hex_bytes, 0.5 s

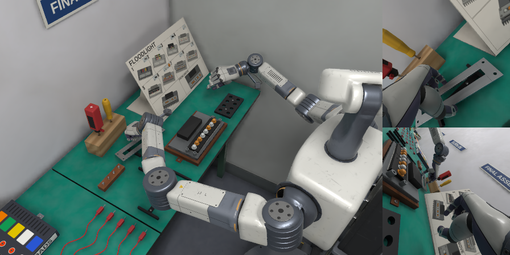R 96 966 1181, -67 74 8, -64 -53 -55, 15, tips 15 26 124, 15 68 125, 6 44 74, -10 40 66, -21 39 59. L -213 1045 924, -2 100 1, 73 2 -68, 34, tips 15 -12 125, 14 -78 125, 6 -44 66, -10 -41 58, -22 -40 53. Base. Camera 1068, 0 72 69, 100 0 0

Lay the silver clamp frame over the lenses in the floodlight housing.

800800800800800800D99800800800800800800800800800800800800800800800A0B9E559080480C748CE18008008008008008008007F37EE8017F57F37FB7F47F0800800800
